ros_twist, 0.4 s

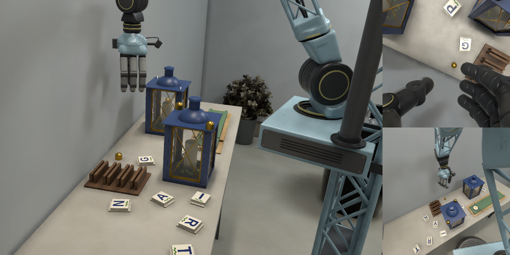R 667 189 278, 0 -1 -100, -68 73 0, 42, tips 0 -33 175, 30 32 178, 0 32 178, -30 32 178. Camera -131 1209 651, 44 -81 -38, -87 -50 7

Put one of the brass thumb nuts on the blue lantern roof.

twist: {linear: {x: 0.011, y: 0.089, z: -0.173}, angular: {x: 0.01, y: 0.01, z: 0.01}}
gripper: {position: 0.042}
thumb: {thumb_x: 0.000, thumb_y: 0.000, thumb_z: 0.000}
index: {index_x: 0.000, index_y: 0.000, index_z: 0.000}
middle: {middle_x: 0.000, middle_y: -0.003, middle_z: 0.000}
ring: {ring_x: 0.000, ring_y: 0.000, ring_z: 0.000}
